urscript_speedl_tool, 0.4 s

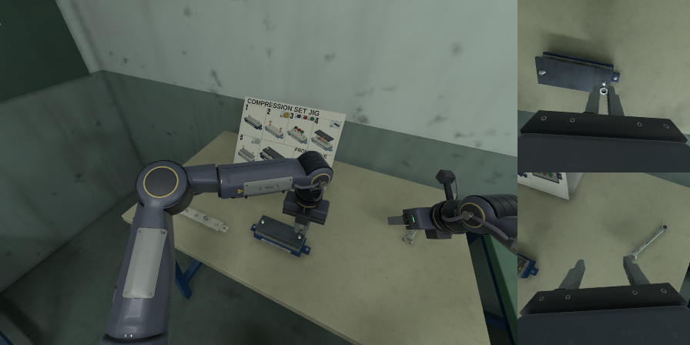R 396 490 369, -2 83 56, 100 0 4, 68. L 122 548 383, 0 100 0, 93 0 -36, 13. Base. Camera 645, 0 65 76, 100 0 0

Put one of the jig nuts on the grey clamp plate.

speedl(in_tool([0.000, 0.000, 0.000, 0.00, 0.00, 0.00]), a=5) # right
rq_move(98) # right
speedl(in_tool([-0.001, 0.000, 0.042, 0.00, 0.00, 0.00]), a=5) # left
rq_move(234) # left
set_base([0.000, 0.000, 0.000])
